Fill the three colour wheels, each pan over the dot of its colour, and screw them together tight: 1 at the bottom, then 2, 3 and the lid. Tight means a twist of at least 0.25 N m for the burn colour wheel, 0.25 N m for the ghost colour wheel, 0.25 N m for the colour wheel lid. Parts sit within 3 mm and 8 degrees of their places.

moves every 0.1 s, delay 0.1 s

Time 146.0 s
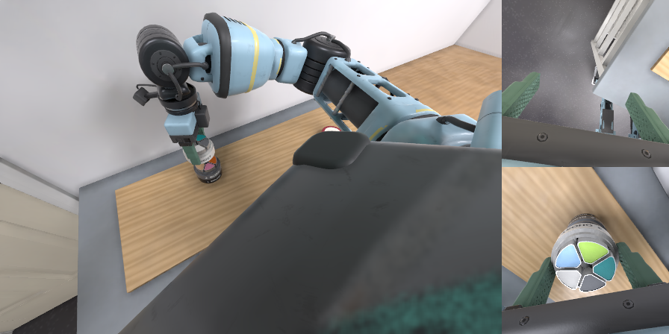C555 R471582321501600500494500600077e542542347 L408566213500600500569500572110e406507136 E454554

hold
hold
hold
R503507500
R505514501500500501500
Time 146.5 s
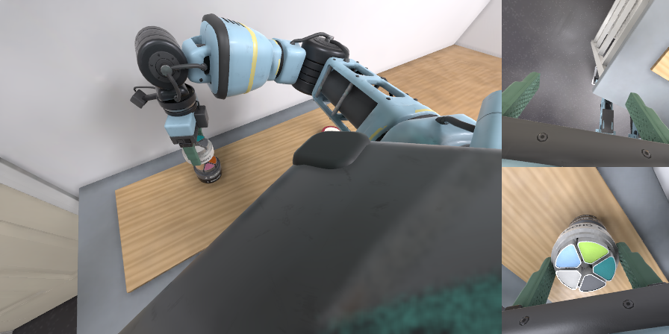C555 R471582321500600500492500600077e543543347 L408566213500600500569500572110e406507136 E454554

R505518501
R504518501
R502515500
R501511500
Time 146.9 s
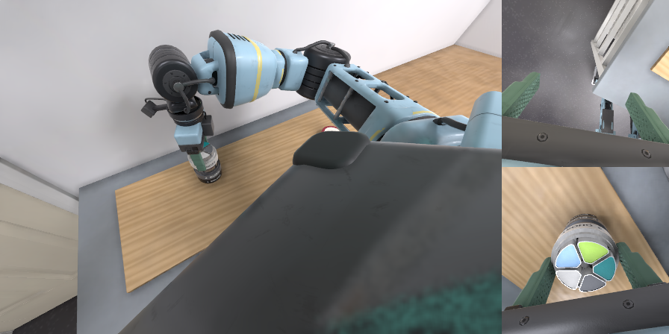C555 R473589321500600500492500600077e545546347 L408566213500600500569500572110e406507136 E454554

R500508500
R500505500
hold
R500501500
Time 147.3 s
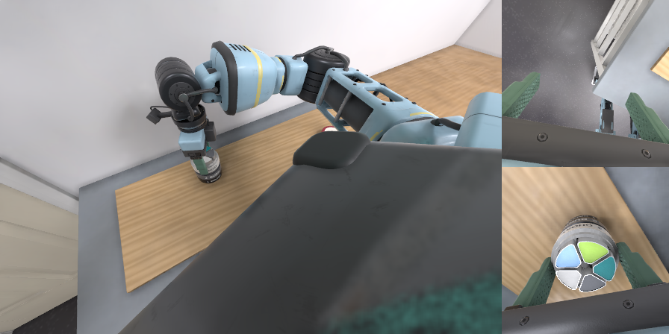C555 R473593321500600500492500600077e546548347 L408566213500600500569500572110e406507136 E454554

hold
hold
hold
R500501500
R500503500
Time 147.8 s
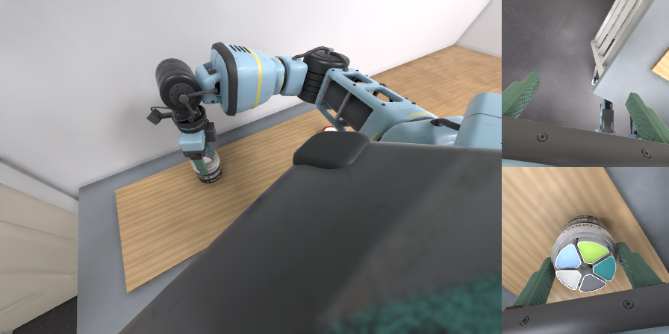C555 R473593321500600500492500600077e546548347 L408566213500600500569500572110e406507136 E454554

R500504500
R500503500
hold
hold
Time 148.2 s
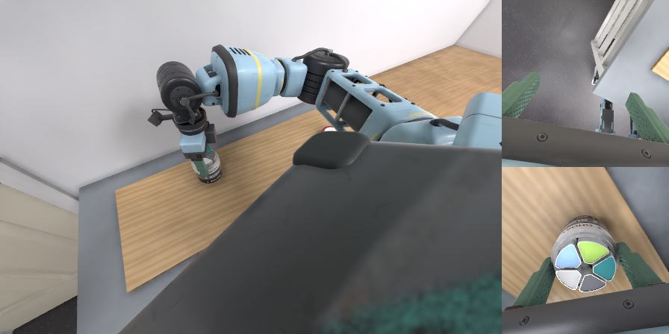C555 R473595321499600500492500600077e546548347 L408566213500600500569500572110e406507136 E454554

R500502500500503500500
R500504500500516500500
R500505500500531500500
R500506500500538500500
